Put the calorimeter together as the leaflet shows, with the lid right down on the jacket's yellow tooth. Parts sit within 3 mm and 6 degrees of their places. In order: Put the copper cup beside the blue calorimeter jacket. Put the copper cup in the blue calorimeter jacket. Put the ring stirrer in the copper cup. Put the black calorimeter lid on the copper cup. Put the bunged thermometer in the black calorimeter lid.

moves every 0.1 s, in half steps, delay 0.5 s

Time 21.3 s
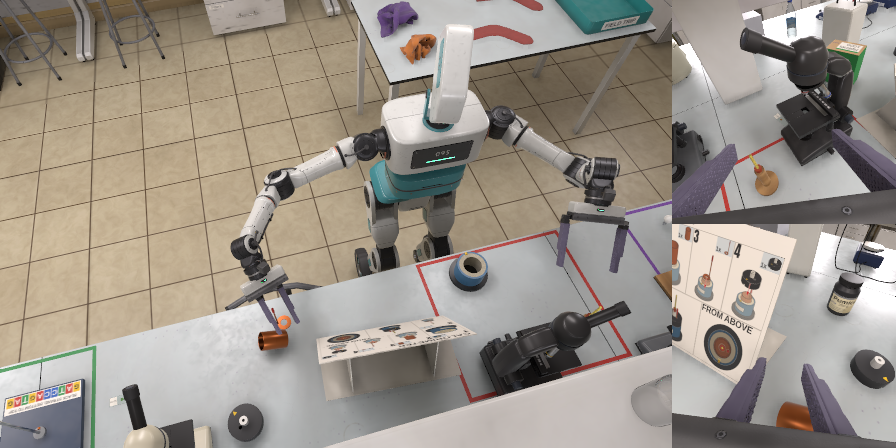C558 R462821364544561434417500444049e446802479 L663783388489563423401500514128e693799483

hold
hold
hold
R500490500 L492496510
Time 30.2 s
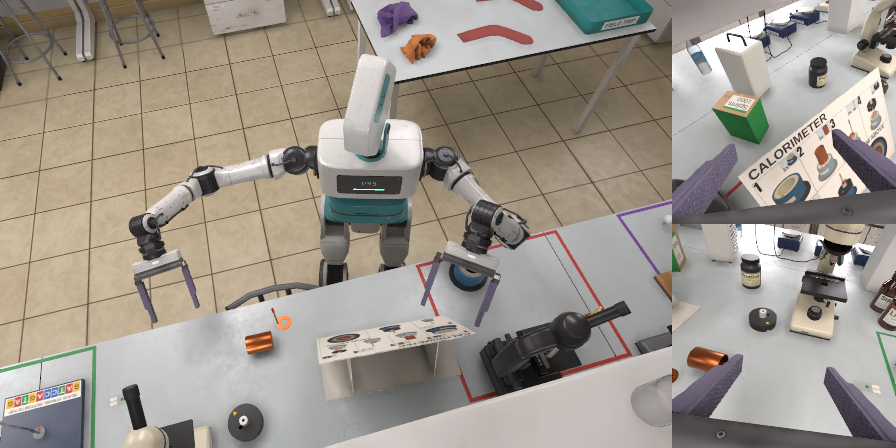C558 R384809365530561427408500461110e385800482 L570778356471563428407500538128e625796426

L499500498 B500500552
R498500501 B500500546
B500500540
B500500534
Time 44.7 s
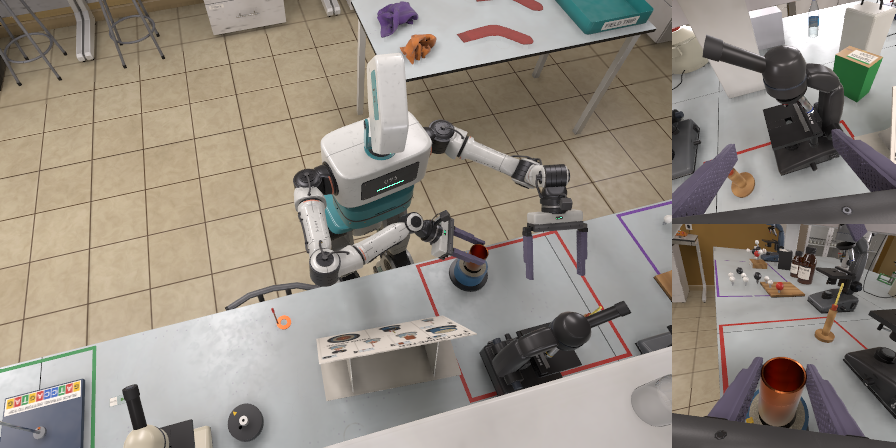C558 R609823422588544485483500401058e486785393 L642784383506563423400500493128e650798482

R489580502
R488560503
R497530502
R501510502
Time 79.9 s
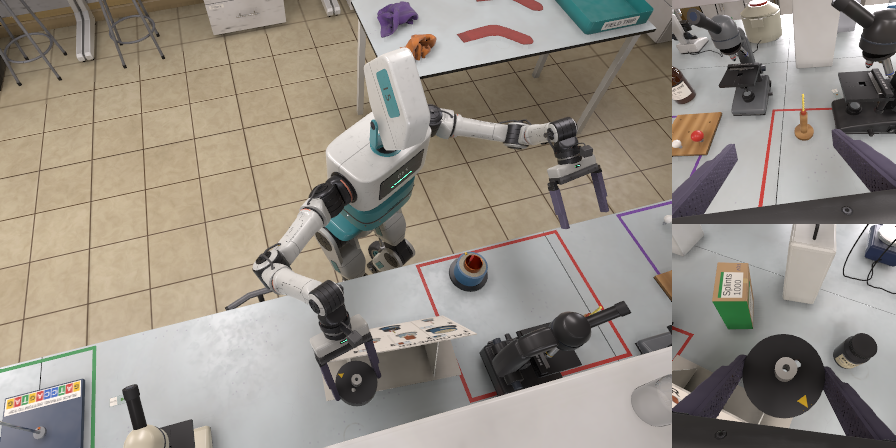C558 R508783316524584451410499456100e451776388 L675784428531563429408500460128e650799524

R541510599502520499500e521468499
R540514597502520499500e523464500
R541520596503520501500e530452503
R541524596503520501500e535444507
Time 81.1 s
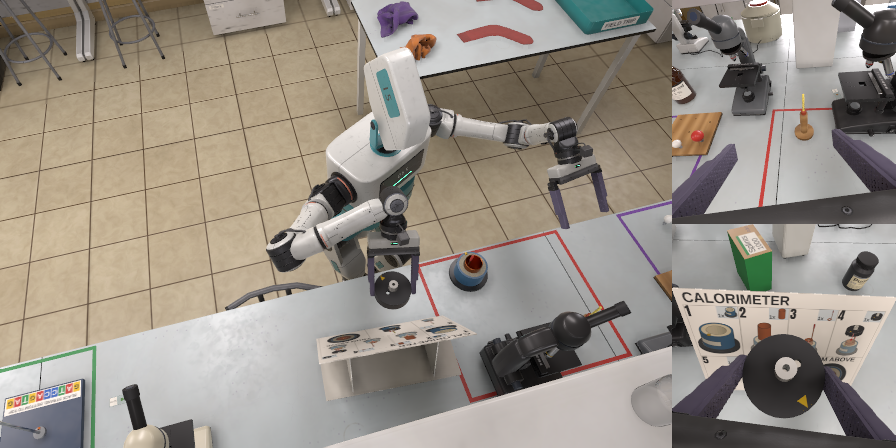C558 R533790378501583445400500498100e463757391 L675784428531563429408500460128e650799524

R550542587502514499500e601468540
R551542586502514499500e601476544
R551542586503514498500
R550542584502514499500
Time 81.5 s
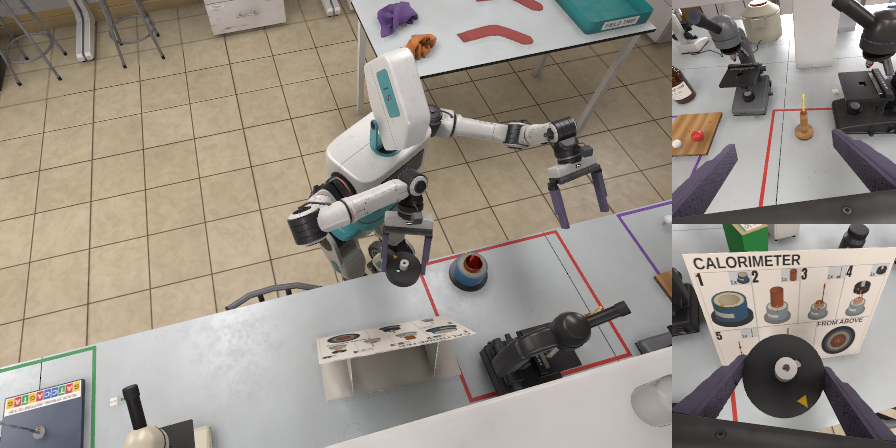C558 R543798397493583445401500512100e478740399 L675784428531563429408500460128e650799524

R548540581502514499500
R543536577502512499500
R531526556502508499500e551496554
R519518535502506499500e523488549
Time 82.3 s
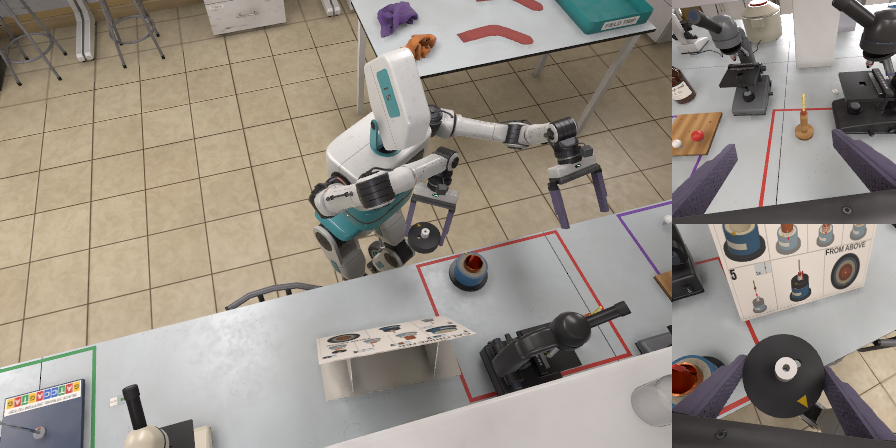C558 R563815433482584448405500532100e520732420 L675784428531563429408500460128e650799524

hold
Re509514483
Re516530465
Re522538459
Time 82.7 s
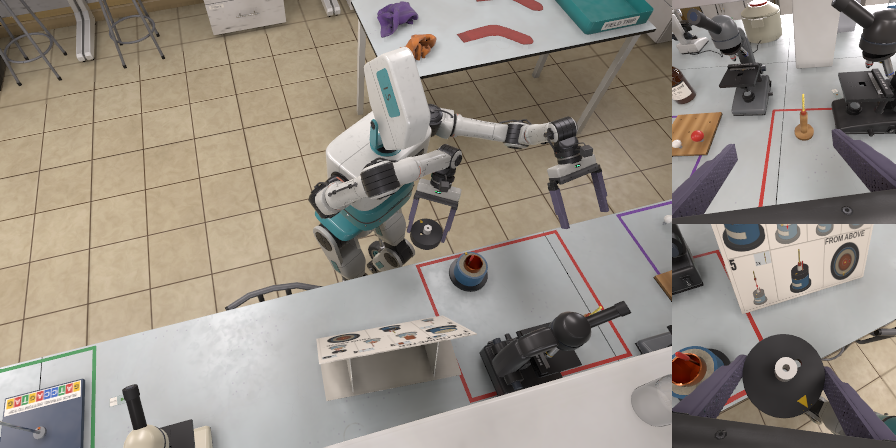C558 R565817436481584449406500534100e523731427 L675784428531563429408500460128e650799524

Re523540461
R504500500e523540465
R516500495e522534478
R532500488e521524492
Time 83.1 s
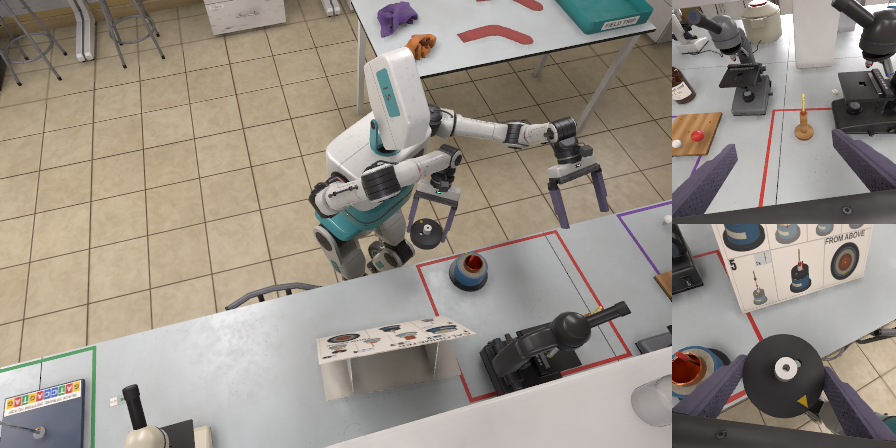C558 R565817436482584449406500534100e524732425 L675784428531563429408500460128e650799524

R555500479
R575500474
R586500469
R590500467
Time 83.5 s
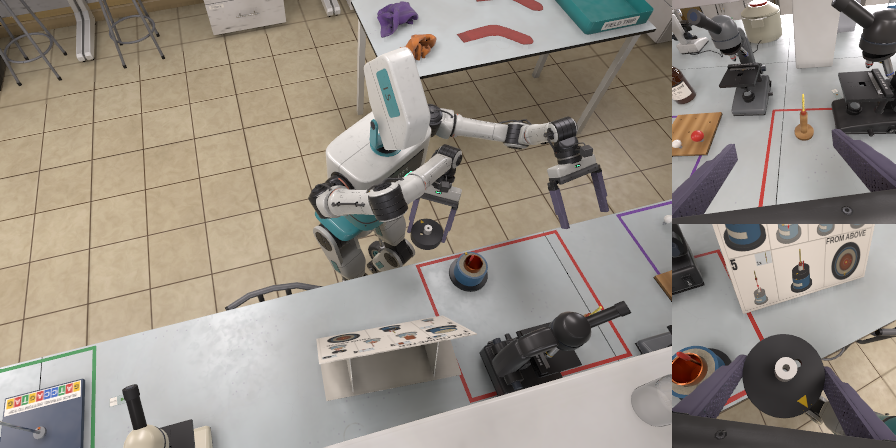C558 R565817435481584449406500534100e528740417 L675784428531563429408500460128e650799524

R592500466
R588500468
R580500471
R566504477
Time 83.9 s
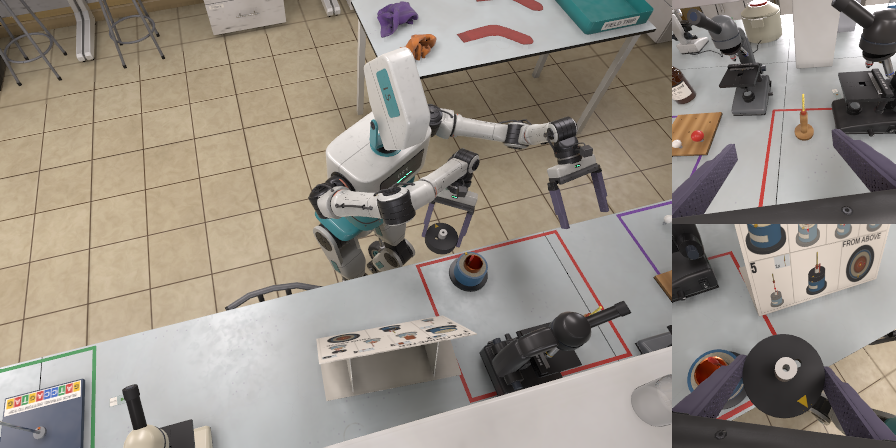C558 R578817431481584450406499535100e534745417 L675784428531563429408500460128e650799524

R541518487
R519528493e513524499
R506528499e507520491
R502522499
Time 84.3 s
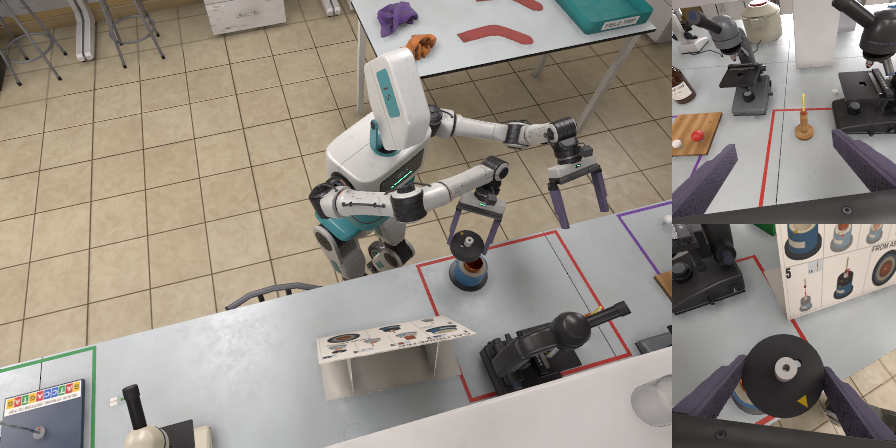C558 R597817424480584450406499535100e543752422 L675784428531563429408500460128e650799524

R500512500
hold
hold
R502504499
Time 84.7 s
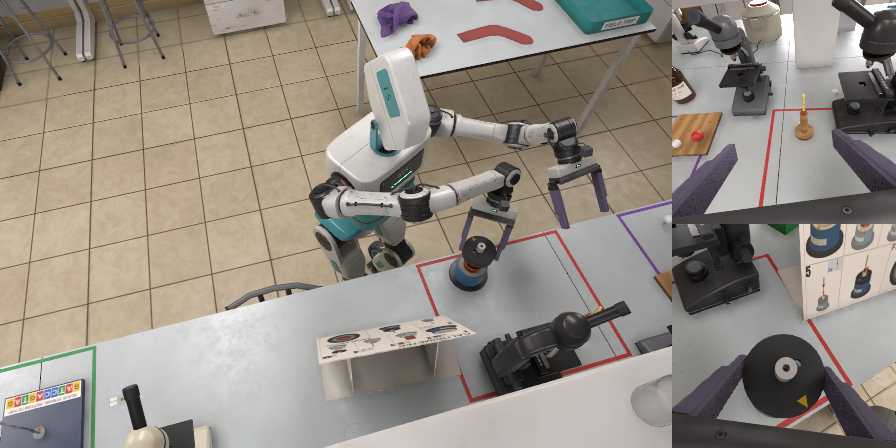C558 R605822421481584449406500534100e549757426 L675784428531563429408500460128e650799524

R502510499
R503516501
R501520502
R500528500
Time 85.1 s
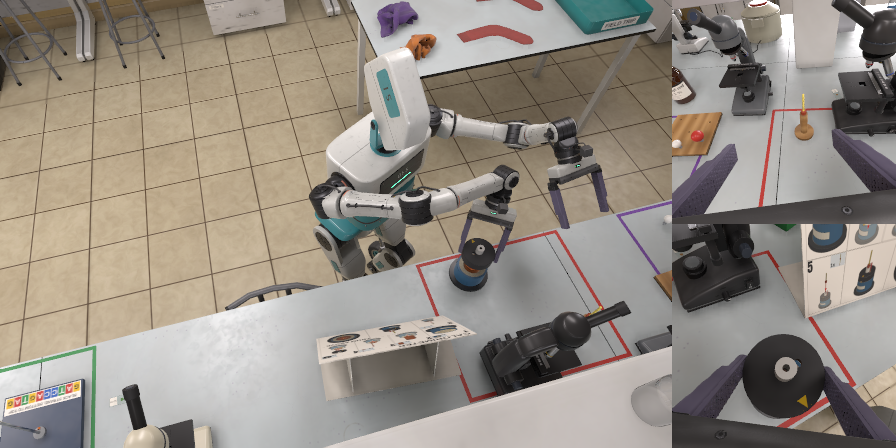C558 R605824421481584449406500534100e549759425 L675784428531563429408500460128e650799524

R500532500
R500528500
R499522503
R498514501
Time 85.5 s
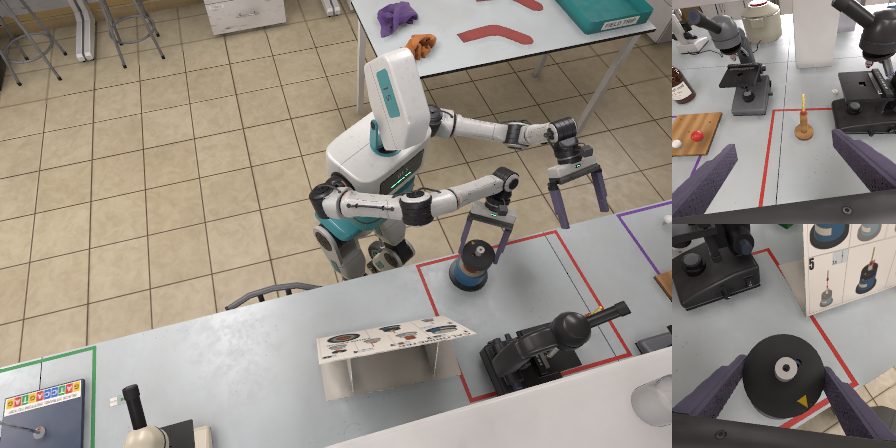C558 R605827421481584449406500534100e550760424 L675784428531563429408500460128e650799524

R500504500
hold
hold
R500504500
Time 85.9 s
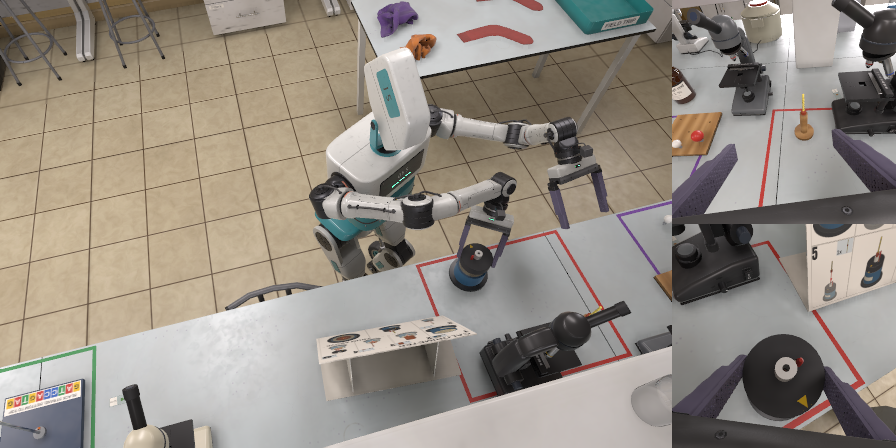C558 R605833421481584449406500534100e551763424 L675784428531563429408500460128e650799524

R500510500
R500516500
R500518500
R500518500
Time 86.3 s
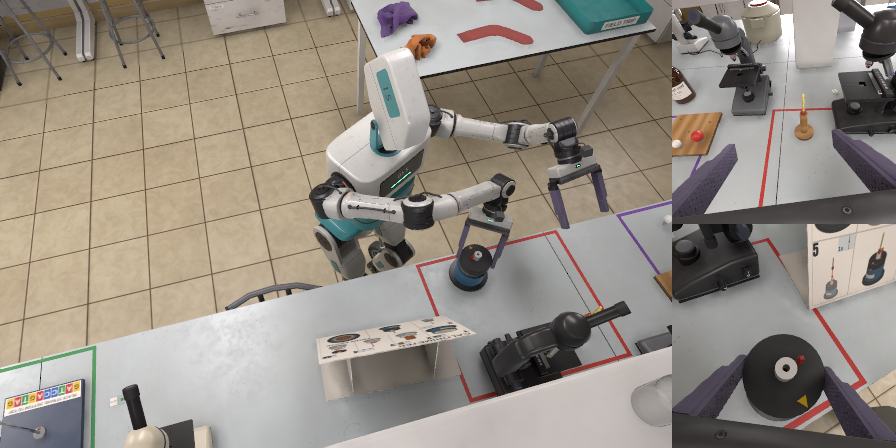C558 R605834421481584449406500534100e551764423 L675784428531563429408500460128e650799524

R501516502
R499512503
R500508500
R499504498
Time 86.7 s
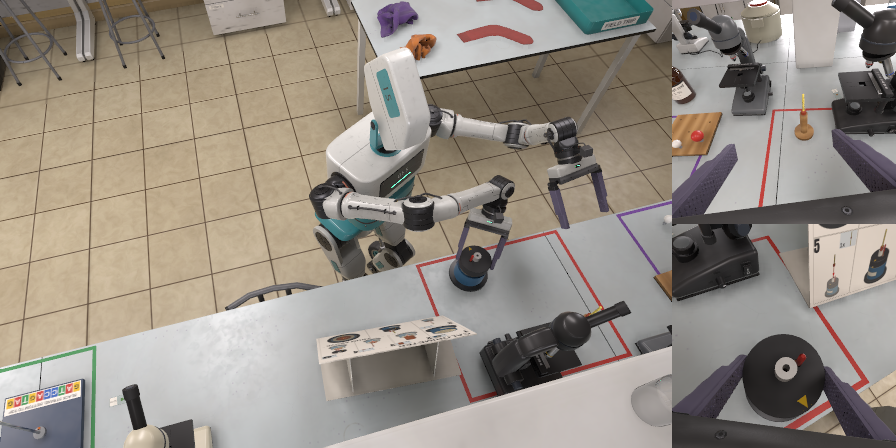C558 R605837421481584449406500534100e551765423 L675784428531563429408500460128e650799524

R500502500
hold
hold
R500502500500500500523
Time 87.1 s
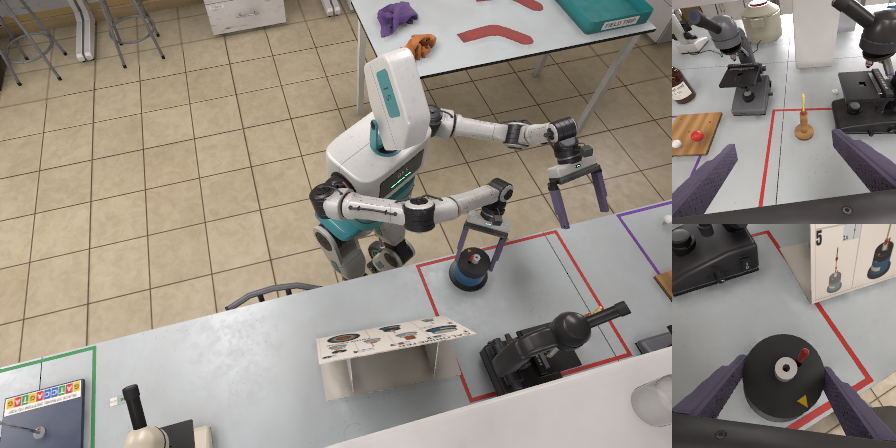C558 R605840421481584449406500534100e552766423 L675784428531563429408500460128e650799524

hold
hold
hold
hold
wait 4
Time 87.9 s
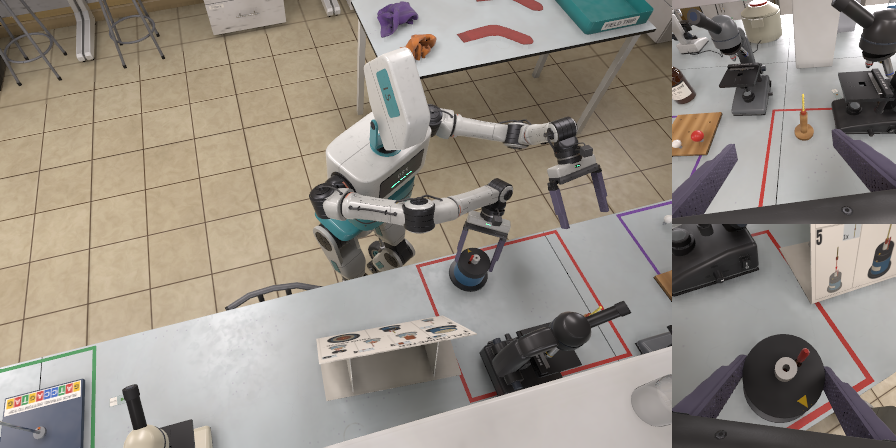C558 R605840421481584449406500534103e552767423 L675784428531563429408500460128e650799524

hold
R501486506 L500504488
R503470510e499496503 L503512475499498498500
R501452509500496500500 L506522452496496498500
R493440504500492500500 L508530432495494499495
R477438486498484501500 L509536418495492499500
R461444463496474500500e444440461 L509538413495492496486
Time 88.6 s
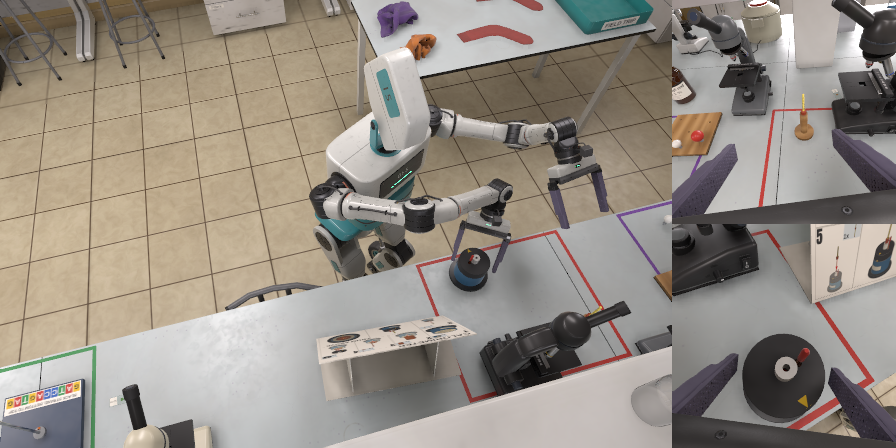C558 R605840421481584449406500534123e552767423 L675784428531563429408500460128e650799524

R452446447496468500500e423422460 L509540410495492496500
R446446444495466503500e413428456 L509538410493492497482
R446444444495466503500e409448449 L510538412493492497500
R449444442494466501500 L510540412493492497500
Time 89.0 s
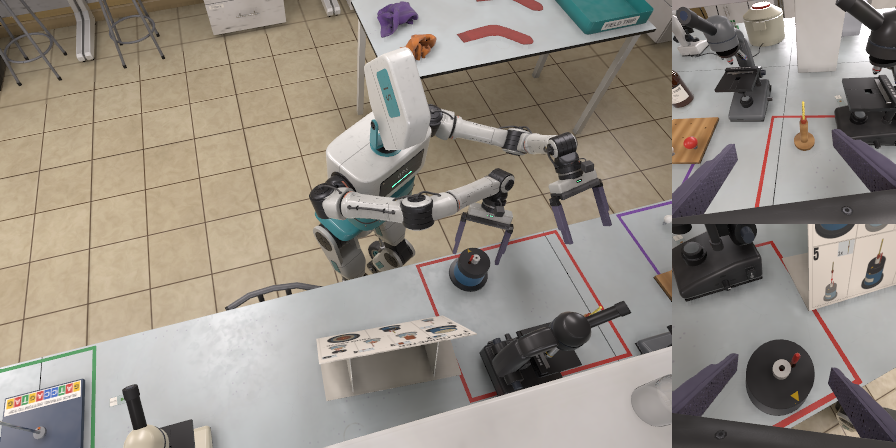C558 R605829422484584448405500530123e550763423 L676789416534561428410500457128e649801519

R450442439493466500500 L509536418492492495500
R449442438493466500500 L507530426492492495500
R451442438493466500500 L507524445
R454444439493466500500 L505514465
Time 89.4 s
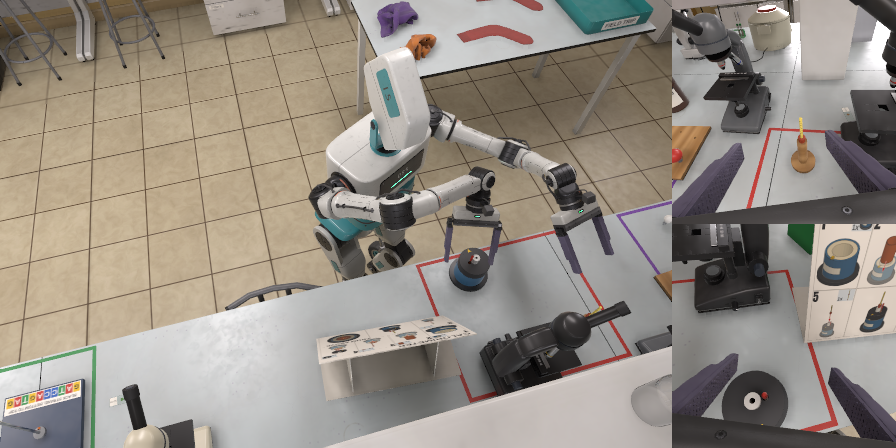C558 R594817411497582442400500506123e535748414 L678797397539558428412500452110e645803507

R457448440492466498500 L503506486499498498500
R458450441491466496500 L501500497
R461454442491466496500
R462460444491466496500e395540481
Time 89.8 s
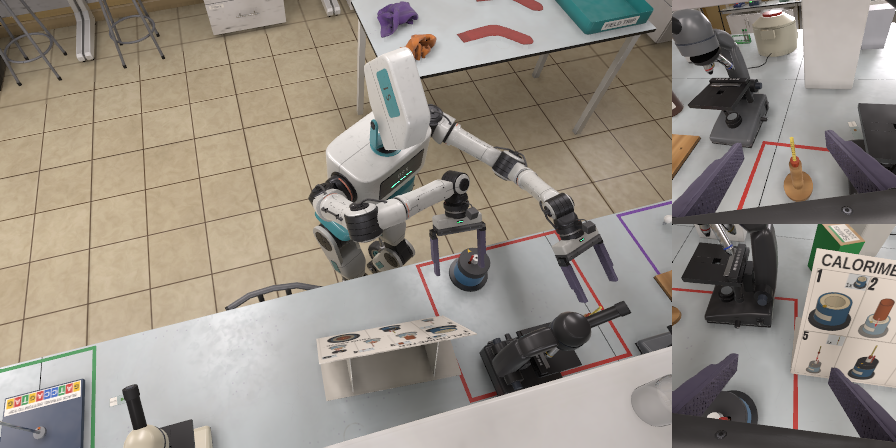C558 R583804398513579440402501479123e512742403 L680805380544554428415500447110e638803495

R464462447491468496500
R467466452491470496500 L500500500
R477474465492478495500
R487484478496488498500
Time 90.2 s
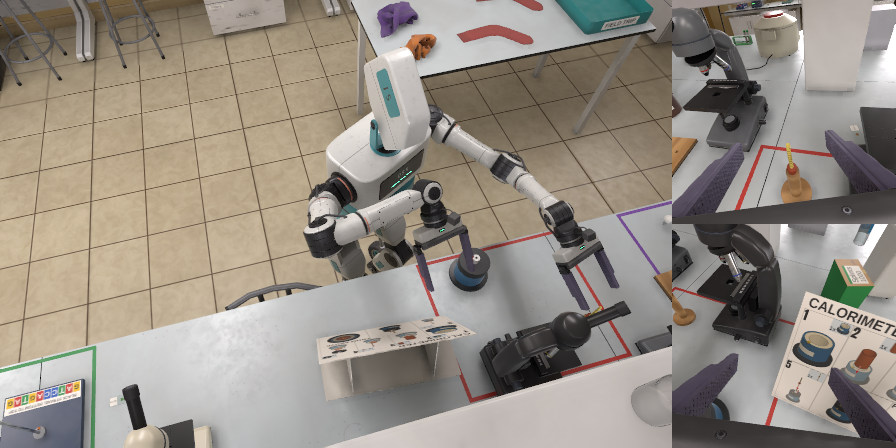C558 R573793385531574441411501454123e487745394 L680806377545553429416500446110e636803492

R494494490497494499500
hold
R500500500
hold
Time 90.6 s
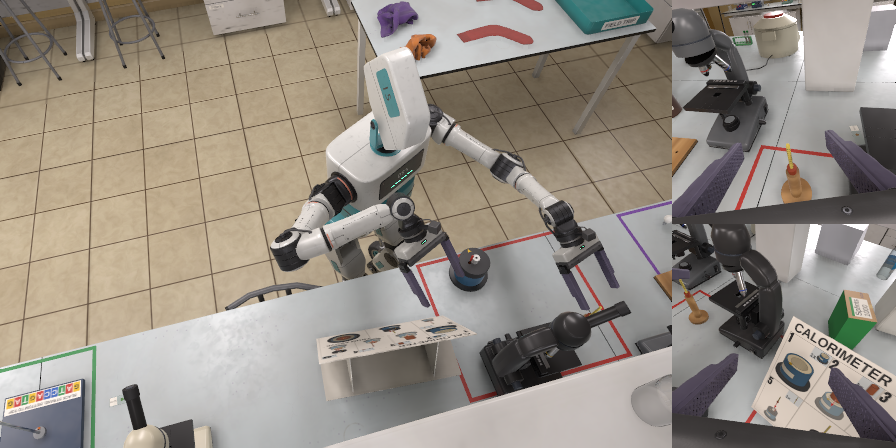C558 R566785374547569446425500434123e466756390 L680806377545553428415500447110e636803492

L502502499500500500486
L503510493
L504520488500500500460
L509538480500500500460
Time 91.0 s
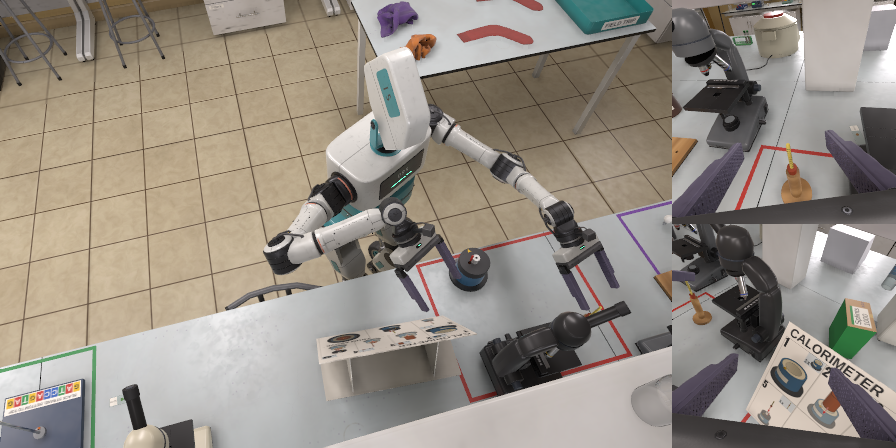C558 R564784372550568447428500431123e461759390 L680806377545553428416500446110e636803492

L512550474500500500460
L513552471500500500470
L512546474500500500470
L509536480
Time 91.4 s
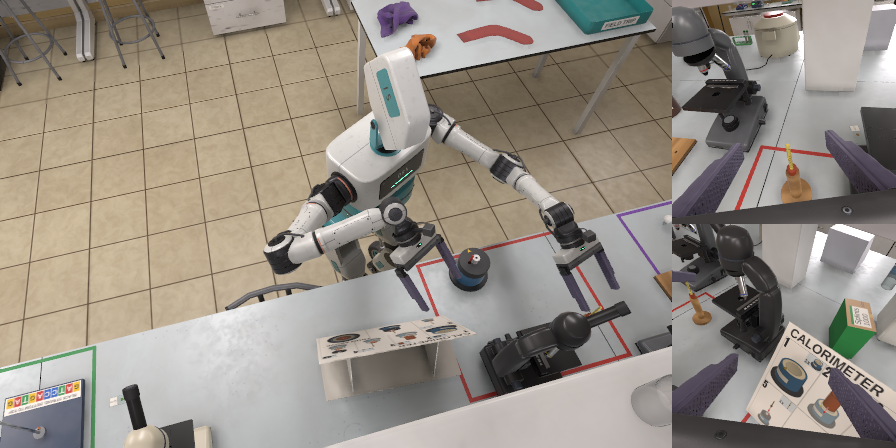C558 R565784372550568447427500431123e461759390 L681808376545553428415500447104e635803491

L507524489
L503512493
hold
hold
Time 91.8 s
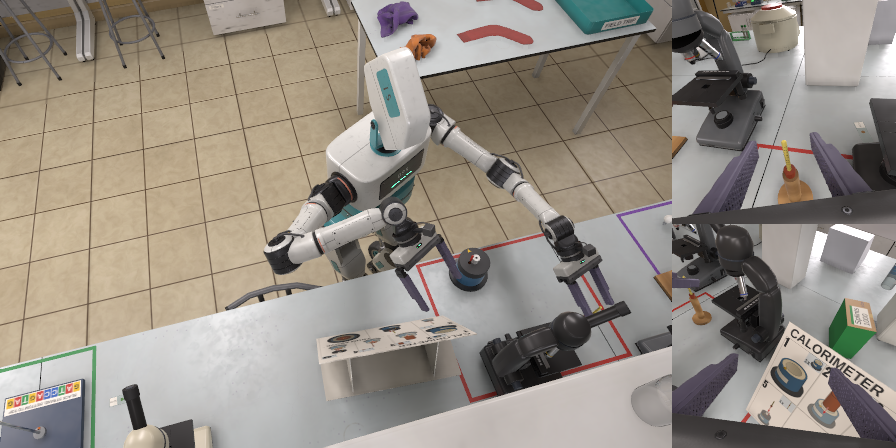C558 R565784372550568447427500431123e461759390 L683818370545553429415500447067e632804488

L501498502498500501460
hold
L500500500500500500500
hold
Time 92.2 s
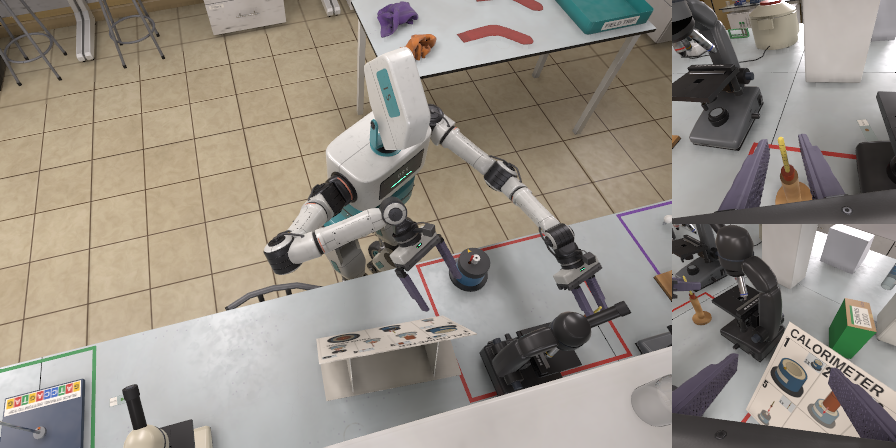C558 R565784372550568447427500431123e461759390 L685823368545553429415500447040e630805485

hold
hold
hold
hold
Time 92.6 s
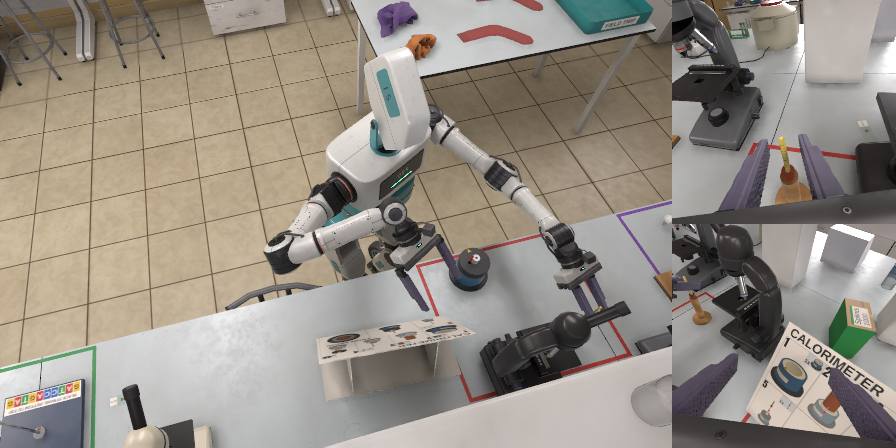C558 R565784372550568447427500431123e461759390 L685822368545553428415499447040e630805485

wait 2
L502486499
L502470499
L500446500
L498430501
L498420501
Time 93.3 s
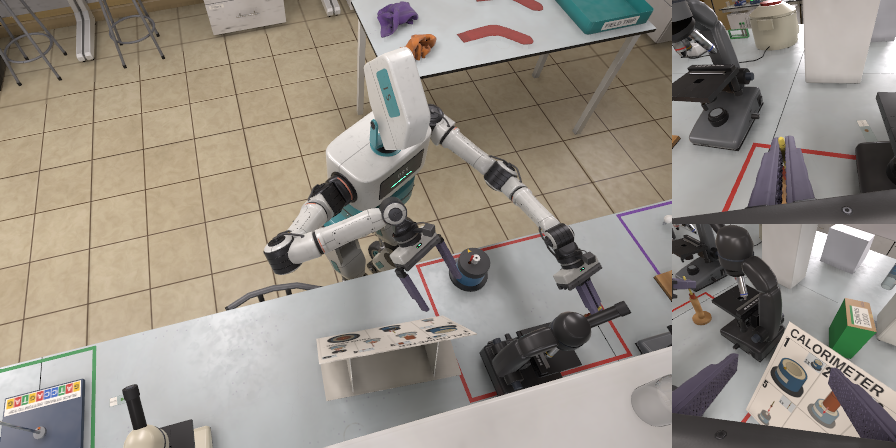C558 R565784372550568447427500431123e461759390 L685822368545553428415500447006e630805485

L500420500
L497422502
L490428506500502500500
L471440517500510500500
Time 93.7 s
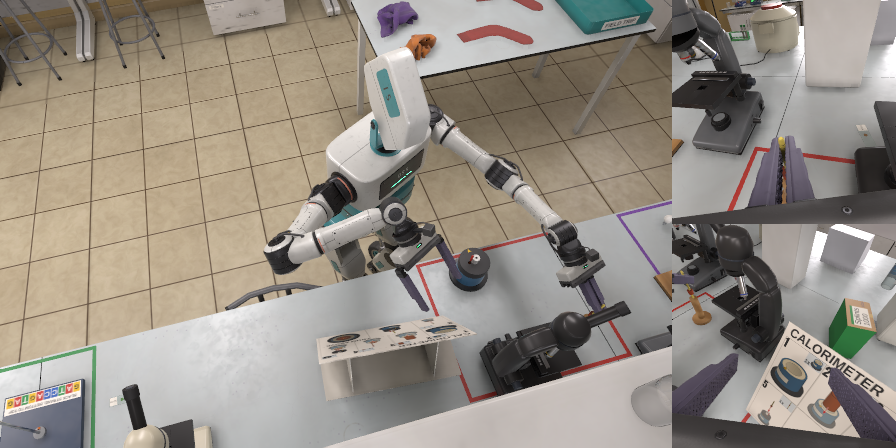C558 R565784372550568447427500431123e461759390 L685816368545553428415500447006e630801484

L451452534500516500500e534522533
L434460549500520500500e543538549
L425464559500522500500e544532550
L422476565500520500500e538532552
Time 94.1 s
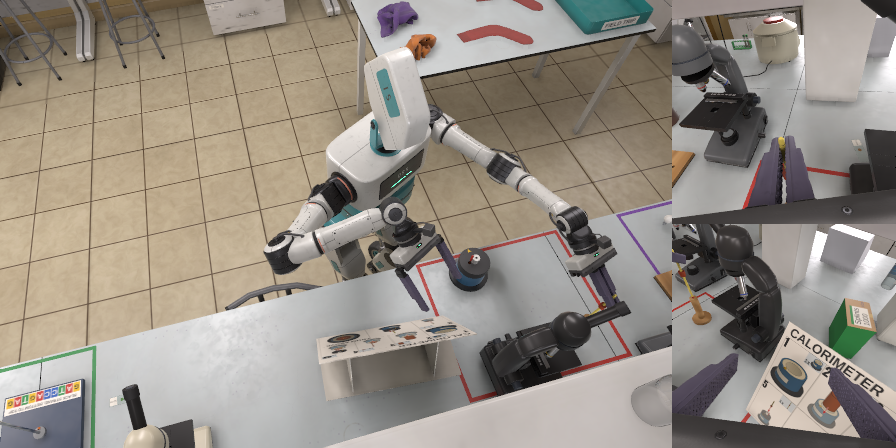C558 R565784372550568447427500431123e461759390 L684799368545553428415500447006e628790482

L425486570501516502500e533534550
L428498574501512502500
L429504575501510502500
L430506577503508501500
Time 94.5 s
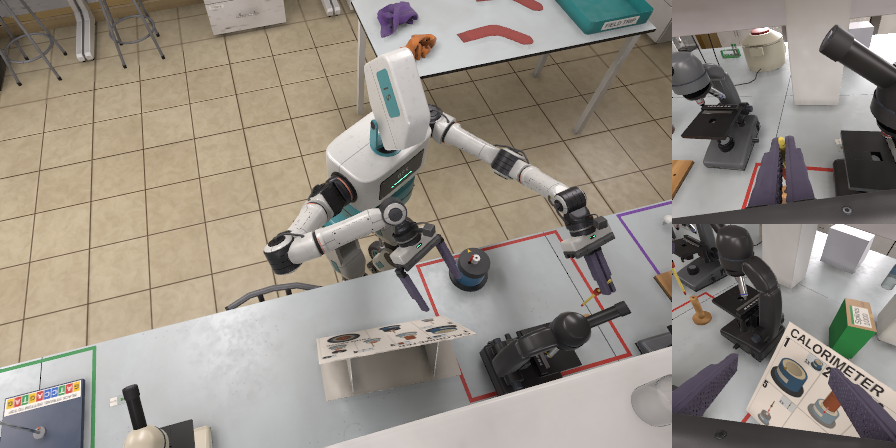C558 R565784372550568447427500431123e461759390 L675787375538553424410500455006e634791488

L431504579503508501500
L430506577501510502500
L430508577501510502500
L431506579501508502500
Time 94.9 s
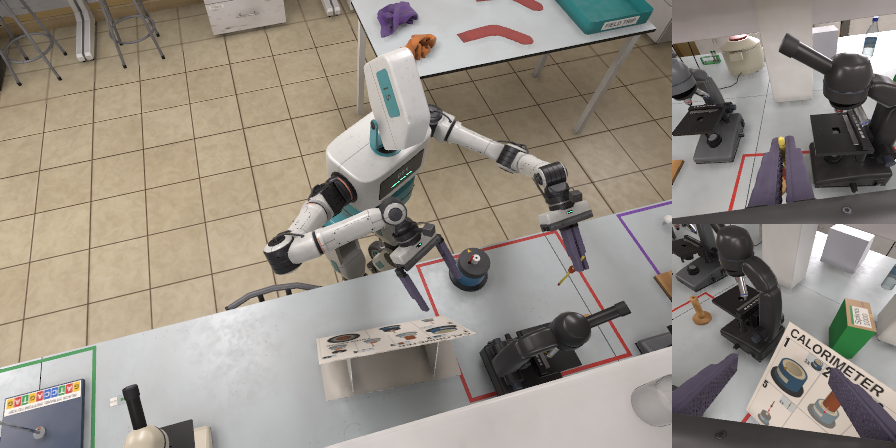C558 R565784372550568447427500431123e461759390 L659783390529552420406500466006e641799499

L431506579501508502500e508512533
L433506575503510501500e505510525
L441506568503508501500
L456506552503506501500
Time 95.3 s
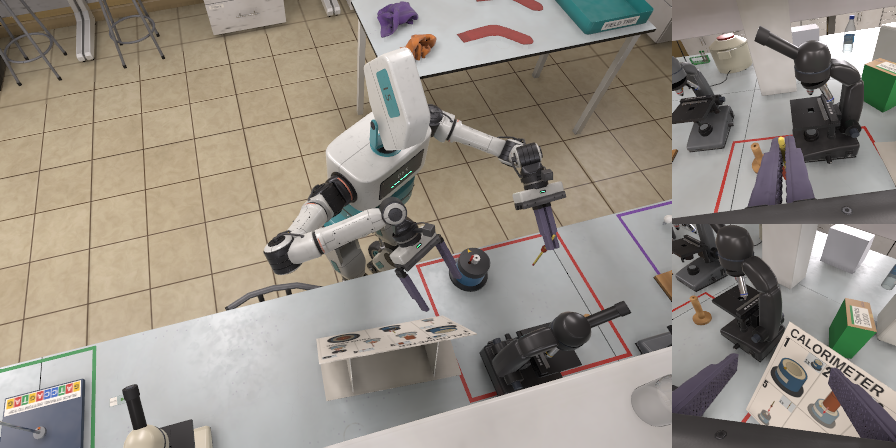C558 R565784372550568447427500431123e461759390 L643784406524552418404500472006e646804509

L472504531501504502500
L488504514
L496502505
hold
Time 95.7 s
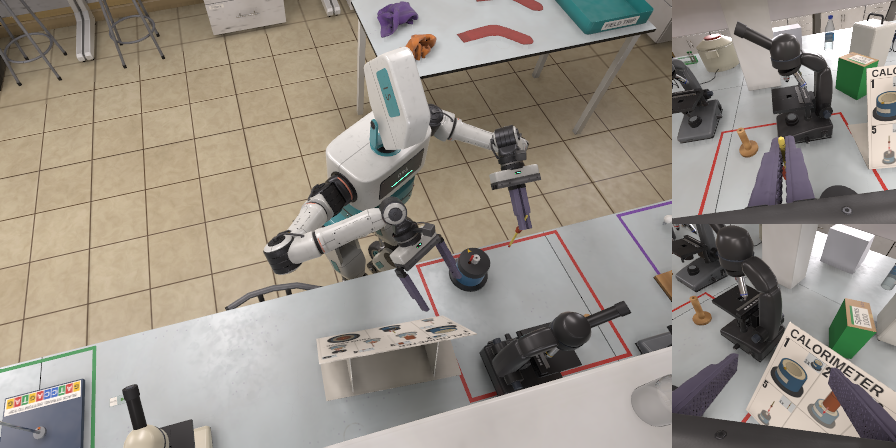C558 R565784372550568447427500431123e461759390 L629784423519552417402500479006e648807516

hold
L489502490
L478502478
L459502462
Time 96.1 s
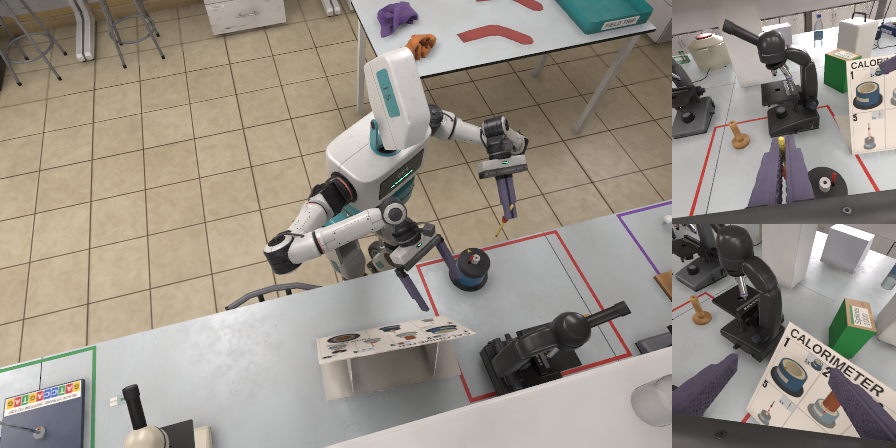C558 R565784372550568447427500431123e461759390 L622785431516553416402500481006e648807519

L443504448
L441508449
L452514459
L472530477
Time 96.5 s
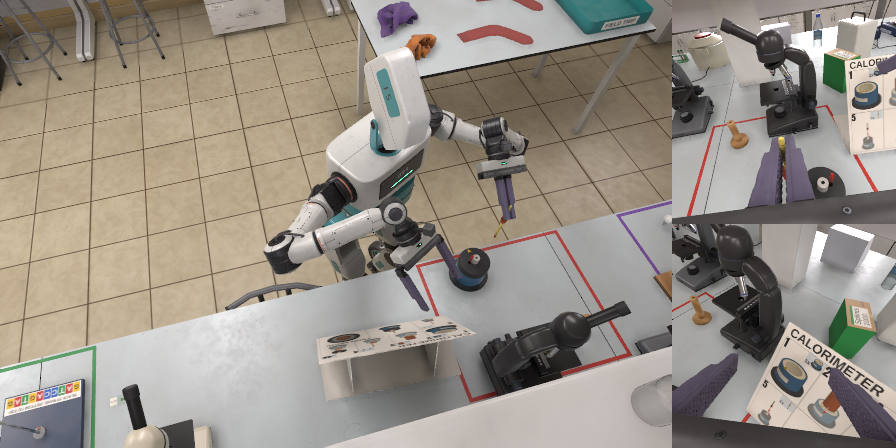C558 R565784373550568447427500431123e461759390 L621785430516553417402500481006e648807518

L489542490
L499538498
L500528500
L500520500
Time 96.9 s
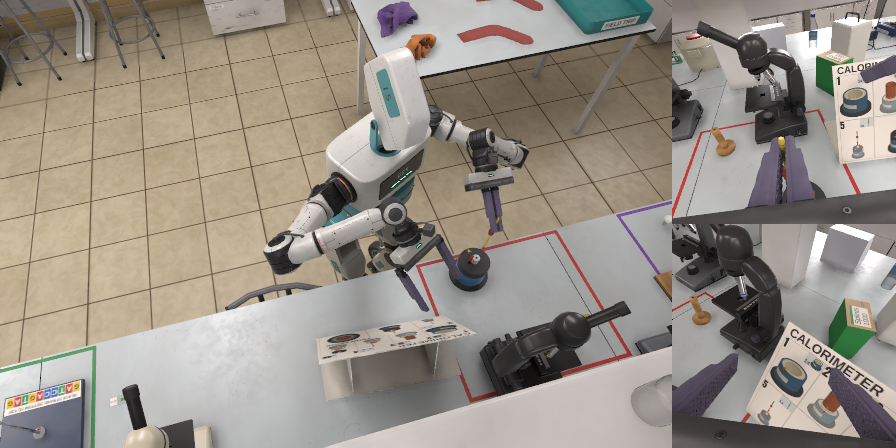C558 R565784372550568447427500431123e461759390 L609787420516553417402500481006e644803506

L500516500
hold
L500502500
hold
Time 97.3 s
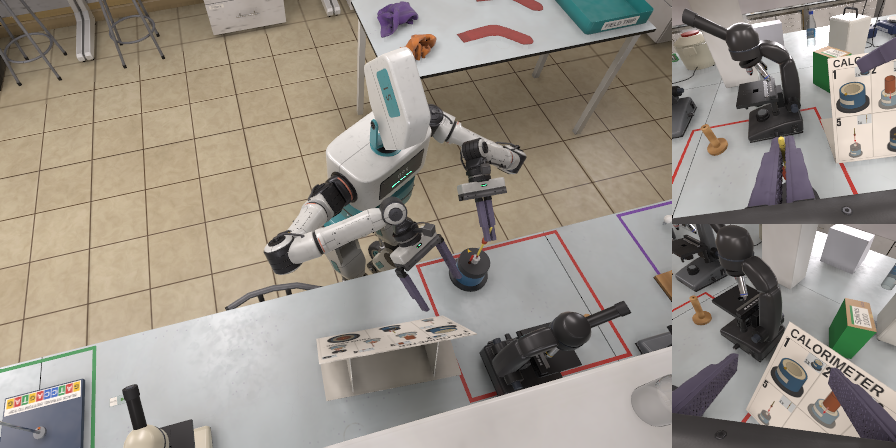C558 R565784372550568447427500431123e461759390 L607794417516553416402500481006e643808505

hold
L500510500
L500524500
L501538502
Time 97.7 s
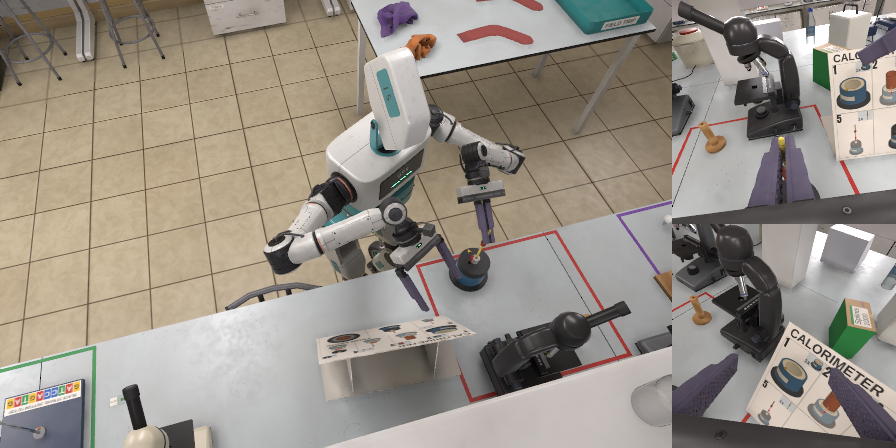C558 R565784372550568447427500431123e461759390 L607797417516553416402500481006e643810507

L501548502
L498554501
L500556500
L500554500
L500550500
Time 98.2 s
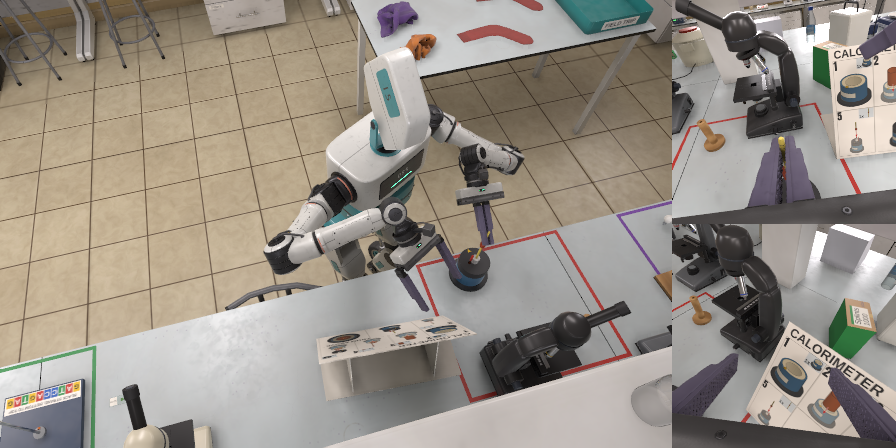C558 R565784372550568447427500431123e461759390 L607801417516553417402500481006e643812507

L500536500
L500520500
L500510500503500501500
hold
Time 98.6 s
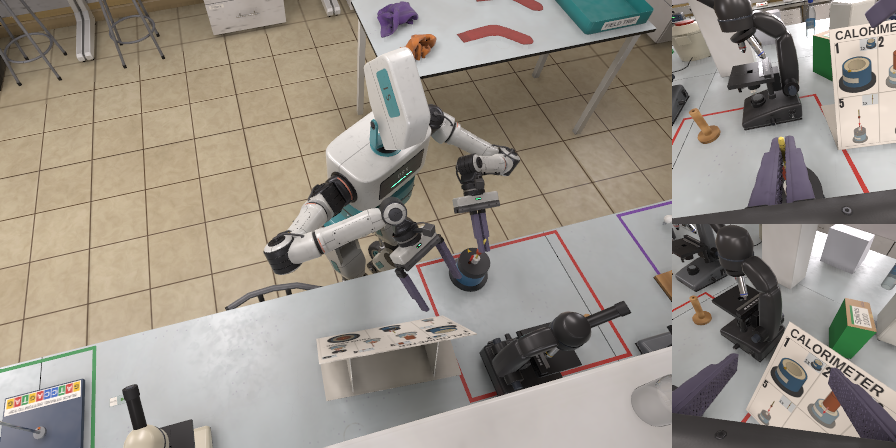C558 R565784372550568447427500431123e461759390 L607812417516553416402500481006e643820513

hold
hold
L500502500500500500525
hold
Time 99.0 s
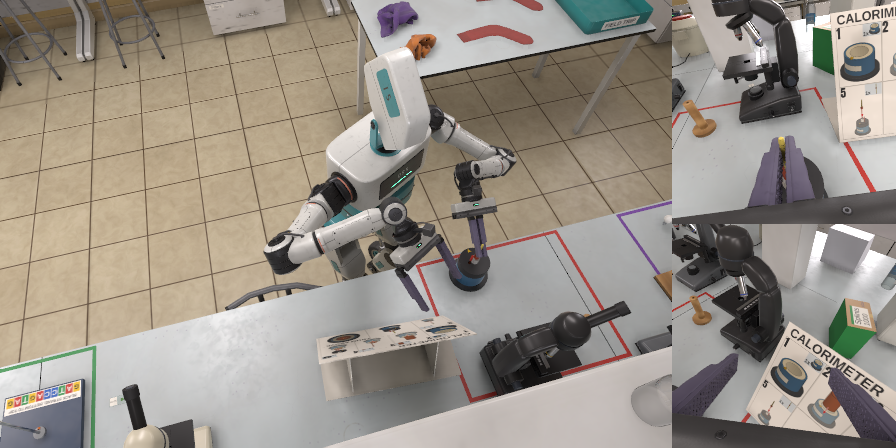C558 R565784372550568447427500431123e461759390 L607819417516553416402500481006e642825517

hold
hold
hold
hold
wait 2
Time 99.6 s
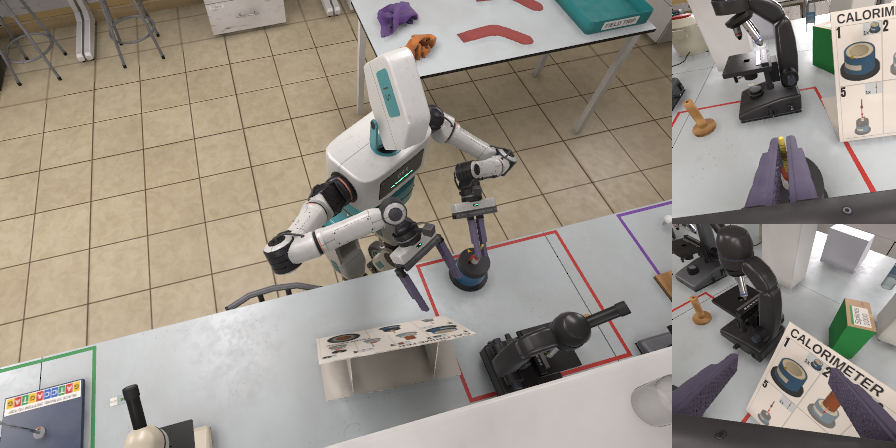C558 R565784372550568447427500431123e461759390 L607819417516553417402500481020e642825517

L498492508
L496484516
L494470529
L493456539500500500537
L494442541
L494432536500500500540
L493430527500502500540
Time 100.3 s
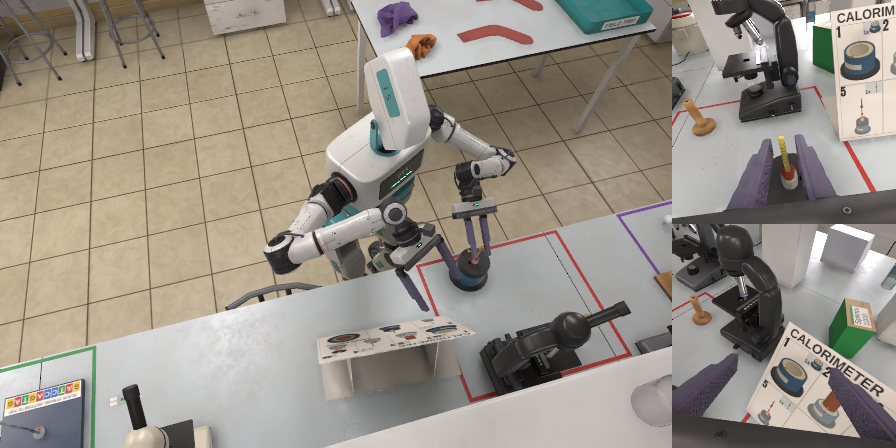C558 R565784372550568447427500431123e461759390 L607819418516553417402500481031e642824517

L493434520500500500540e513430487
L497452514502500499540e516436500
L499470510500500500525e510454508
L500486504
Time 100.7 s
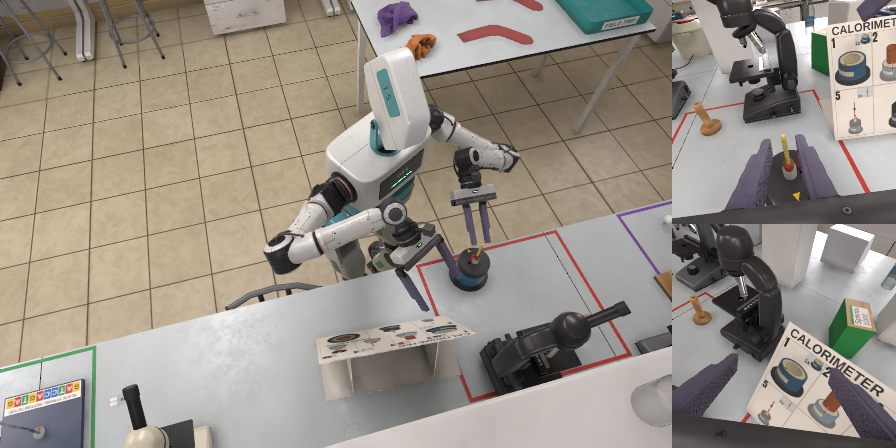C558 R565784372550568447427500431123e461759390 L606809426516553417402500481043e644819516

L500496500500500500500
hold
hold
hold
